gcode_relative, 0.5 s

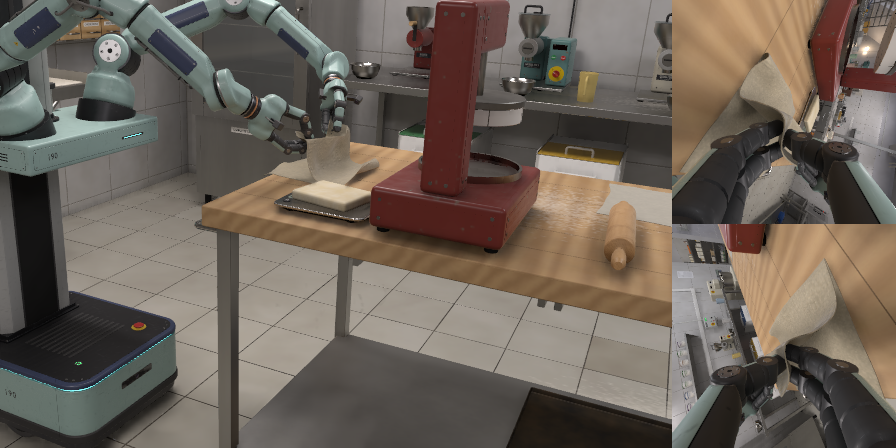R 786 92 982, 43 76 -49, -43 -31 -85, 0, tips 0 -6 177, 15 7 178, -15 10 179. L 786 274 980, 43 -76 -49, 43 -31 85, 0, tips 0 8 178, 15 -8 180, -15 -7 178. Camera 1608 -1515 1384, -39 86 -33, 90 43 5

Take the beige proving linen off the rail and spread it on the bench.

T1 G91 G1 X-9.6 Y-0.1 Z-19.3 A-6.3 B-3.6 C3.9 S0.0
T2 G91 G1 X-10.2 Y-0.3 Z-19.3 A6.5 B-3.6 C-3.8 S0.0
